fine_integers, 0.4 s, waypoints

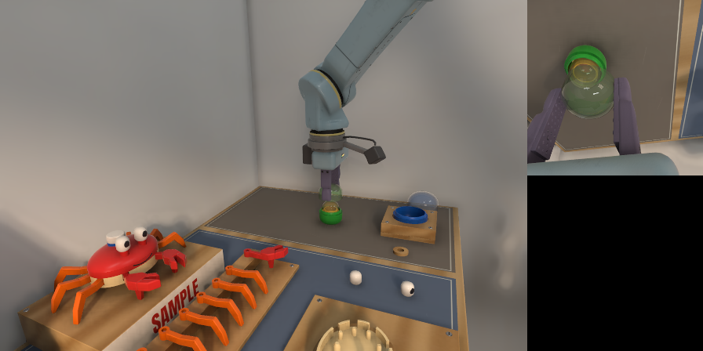R 530 -195 75, 0 0 -100, 0 100 0, 46. Camera 347 394 303, 45 -84 -29, -89 -46 -6
52954,-19501,7526,-35,-31369,-76,4550

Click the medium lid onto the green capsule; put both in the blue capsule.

52908,-20678,6883,-2,-31385,-27,3587
